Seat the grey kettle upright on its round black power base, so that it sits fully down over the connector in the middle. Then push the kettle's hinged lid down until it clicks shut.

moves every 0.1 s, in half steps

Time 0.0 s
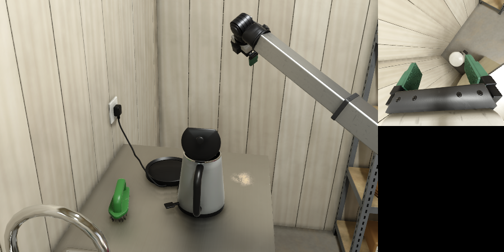C526 R563611647519577561560540431094e570584602

R500498498500500500460
R498500486501500504460
R495506468503500508460
R492512439507502515460
R487518411510502523500
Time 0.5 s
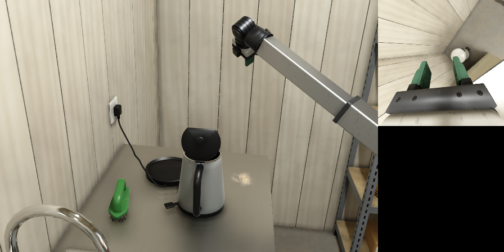C526 R561613639513576563556547432049e571586596

R486524393509502529500
R485526385507502531500
R484526383506502534500
R484526381506502534500
R484528381502500534500
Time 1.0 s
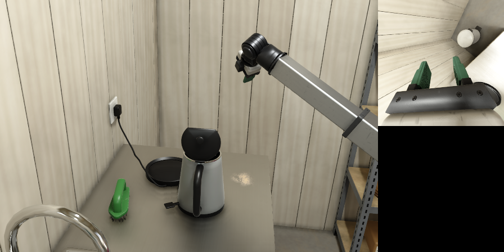C526 R558621608493573568538565434049e579595565

R482528381500500536500
R484526381496500537500
R484526379494500536500
R484528381492500534500
R482528381490500534500
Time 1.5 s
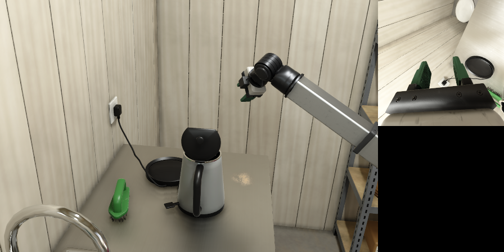C526 R554628580472570566517571432049e587605536

R482528381488498535500
R484528381486498535500
R484528379481498534500
R484528379479498532500
R484528379477498530500
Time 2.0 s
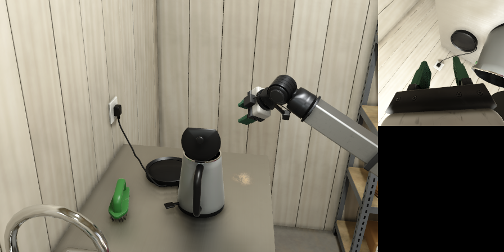C526 R549636545448566554495560421049e594614512

R484528379474496529500
R484528379474496529500
R486528379472496527500
R484528379470496525500
R482528379467496522500
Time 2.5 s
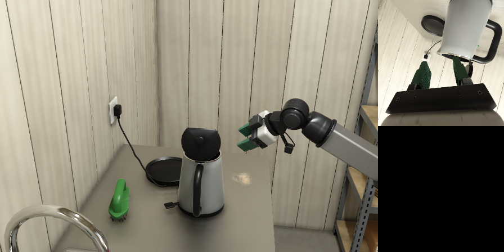C526 R545644513431563536485536408049e600623490

R472532383465494520500
R461534387463494519500
R443536402464494516500
R427536419466494514500
R428530445471494509500
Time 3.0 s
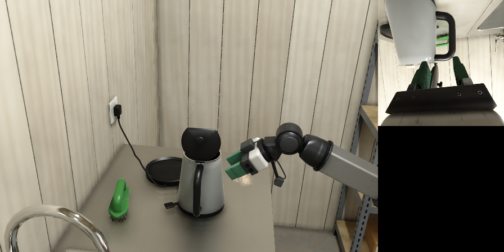C526 R532653486421559513486503401049e595633475

R442522471479496506500
R463512488486498502500
hold
hold
hold
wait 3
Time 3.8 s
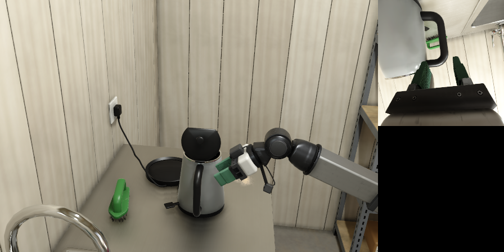C526 R526656484420559507487495401049e588636475

R498496502
hold
hold
R498502498
R489510498
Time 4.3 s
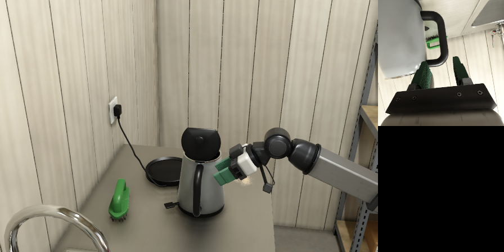C526 R526656484420559507487495401049e588636475

R481522495
R468534493
R458544491
R451546496
R451540500500502500500
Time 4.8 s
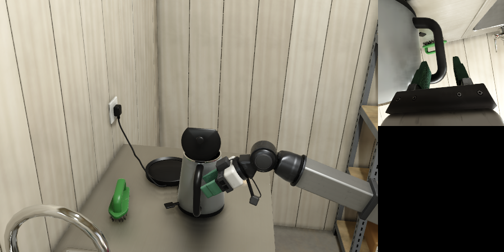C526 R516666482420559507487495401049e579644474

R454534504
R460528505
R468522503
R476516502
R488508502
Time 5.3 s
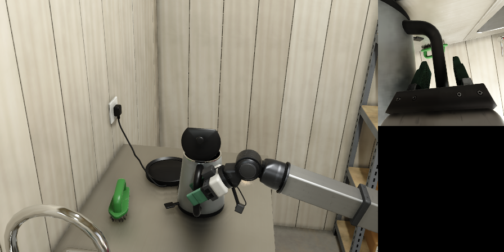C526 R507673483420559508486495401049e570650475

R496502501
hold
hold
R500498500500500500460
R500498500500500500460
R500498500500500500460
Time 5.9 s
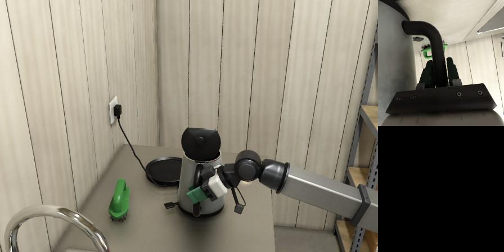C526 R507673483420559508486494401023e570651475

R500498500500500500474
R500496500
R500486500
R500472500
R498448502
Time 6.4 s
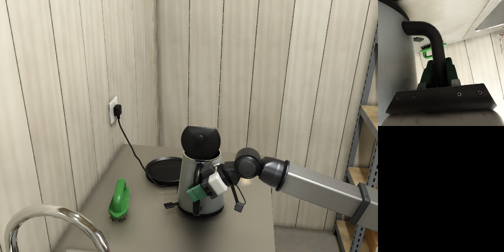C526 R507671483420559506486491401023e570649475

R495432509
R486430527
R477432544
R462452565
R453476579
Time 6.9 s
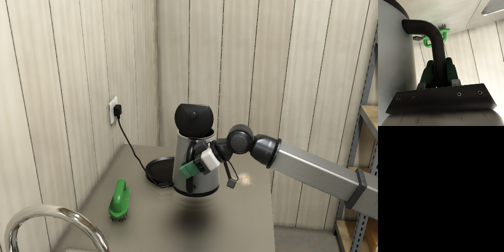C526 R500657493420559506486490401024e564636483

R447490584
R450492586
R449494584
R450494586
R451492581
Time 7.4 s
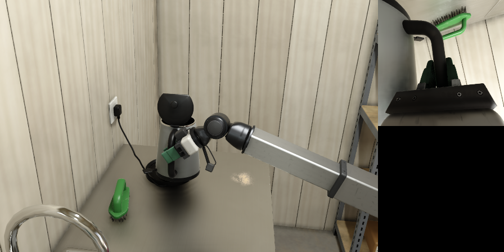C526 R487657514419559505487490401024e549636504

R455492579
R462496565
R470500552
R481504534510500498500
R491508518
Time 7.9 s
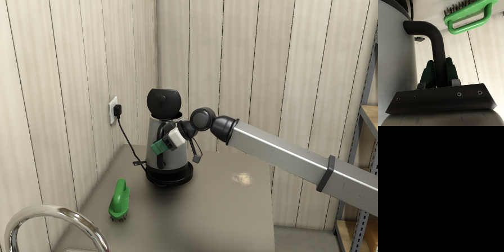C526 R476659530419559505487490401024e539637519

R499502506
hold
hold
R504490499514500498500
R504492501516500499500
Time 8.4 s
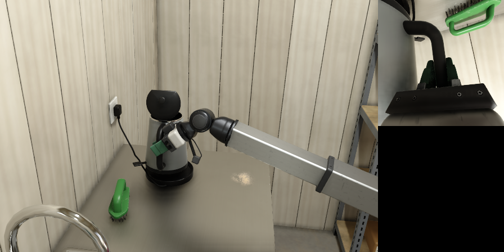C526 R476660530420559505487491401024e538638519

R502492502516500499500
R502492500
R502490498512500498500
R504490499
hold
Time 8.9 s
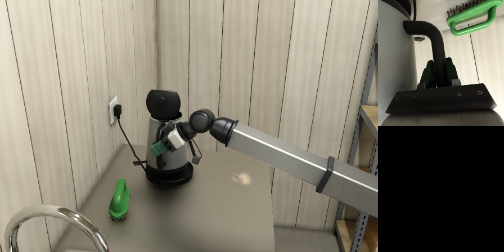C526 R476660530420559507486494401024e538638518

R506498501512500498500
R510508500
R512516500
R512518498
R510516498
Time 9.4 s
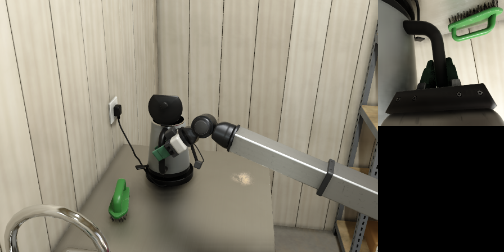C526 R478665530420559508486494401024e540642518

R506514499
R502510502512500498500
R502506500
R502500500
hold
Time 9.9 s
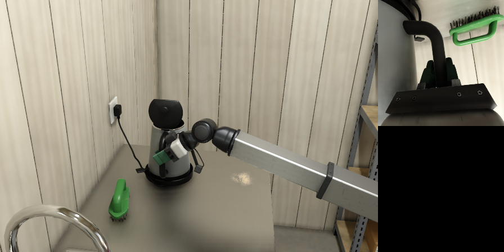C526 R478669530420559509486496401024e540646517

hold
R500502502498500500526
hold
hold
hold
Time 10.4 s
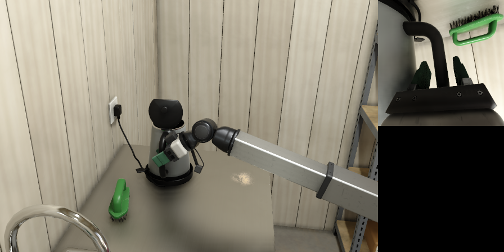C526 R478669530420559508487495401050e540646518

hold
R500500498
R506496497
R520486497
R538472496
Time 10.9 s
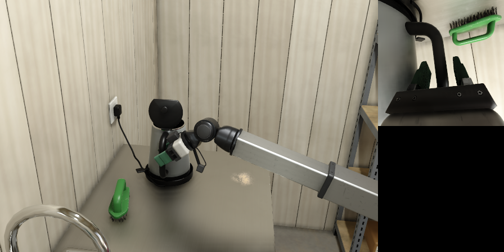C526 R481667530420559508486495401050e542645518

R554456495
R557440490
R546422482
R523406478
R498398476
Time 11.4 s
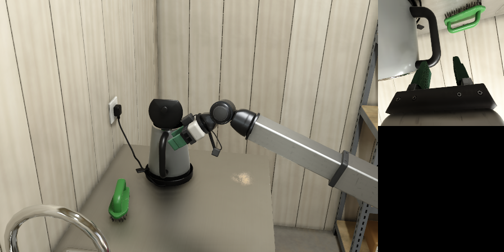C526 R492648526420559508487495401050e553630514

R473402482500498500500
R448412493
R440428514
R454442538
R476460559
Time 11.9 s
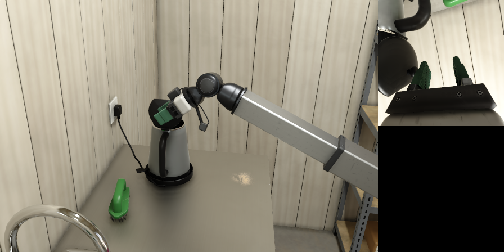C526 R480629530420559507487495401050e542610517

R496476570
R506490574
R510504573
R510518569
R509528565
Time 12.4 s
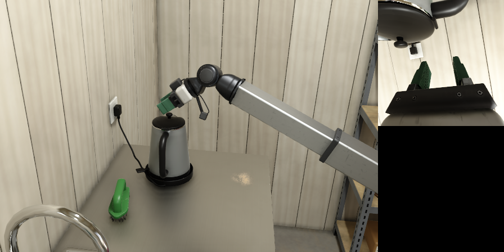C526 R482628547420559507488495401050e542609534

R507534554
R505536540
R504532522
R502528510
R500520502
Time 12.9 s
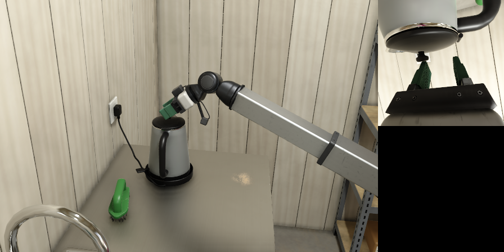C526 R483637556419559507488495401049e543617542

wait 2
R498510500
hold
R498502498496500499540
R498484498496500499540
R502460488498500498540
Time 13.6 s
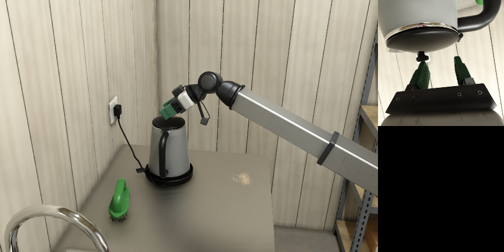C526 R483637556420559507488495401070e543617542

R513440467500500500524
R525440443
R533452421
R536464411
R538468410
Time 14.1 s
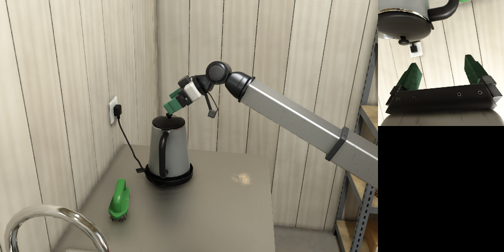C526 R489624541420559507487495401094e550605528

R533474421
R524480441
R514486465
R506494485
R501498496
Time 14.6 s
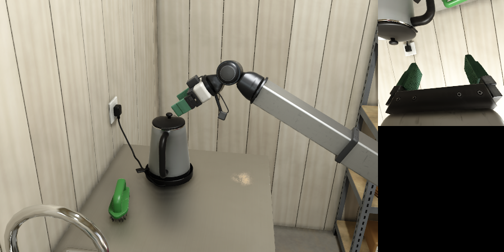C526 R495620527420559507487495401094e556602516

hold
hold
hold
hold
hold
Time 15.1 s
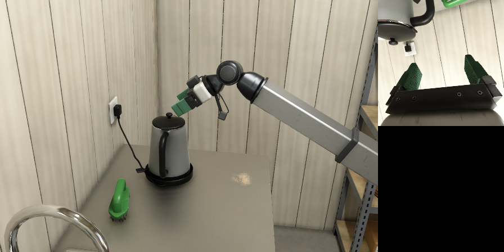C526 R495620527420559507488495401094e556602516

hold
hold
hold
hold
hold
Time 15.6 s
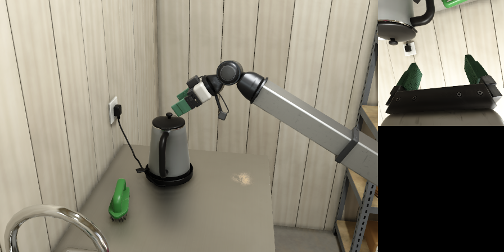C526 R495620527420559507488495401094e556602516

done
